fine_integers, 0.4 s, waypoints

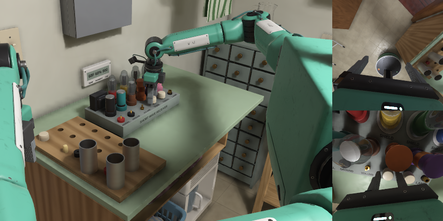R 494 -600 974, 0 0 -100, -10 -100 0, 41. L 623 135 1164, 0 0 -100, 0 -100 0, 110. Base. Camera 310 555 1572, 9 -87 -49, -99 -14 6
49363,-60018,97432,-31369,1530,-11,4079,62330,13471,116376,-31400,-9,40,11000,0,0,0

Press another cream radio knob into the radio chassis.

49308,-59993,97956,-31372,1500,-151,4071,62239,13530,116475,-31410,-6,11,11000,-36,-33,-4
